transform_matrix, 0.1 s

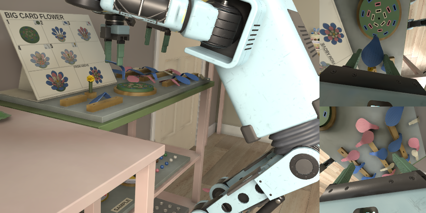R 496 -199 969, 17 -3 -99, 91 -38 16, 110. L 471 141 935, 1 0 -100, -93 37 -1, 62. Base. Camera -219 1121 1085, 44 -86 -25, -88 -47 5
right matrix: 0.382 0.909 0.167 0.496 0.923 -0.384 -0.025 -0.199 0.041 0.164 -0.986 0.969; gripper: 0.110
left matrix: -0.370 -0.929 0.006 0.471 -0.929 0.370 -0.004 0.141 0.001 -0.007 -1.000 0.935; gripper: 0.062
base: 0.000 0.000 0.000

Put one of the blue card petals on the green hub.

right matrix: 0.382 0.909 0.168 0.496 0.923 -0.384 -0.025 -0.199 0.042 0.164 -0.986 0.970
left matrix: -0.377 -0.926 0.006 0.470 -0.926 0.377 0.009 0.142 -0.010 -0.002 -1.000 0.921; gripper: 0.059
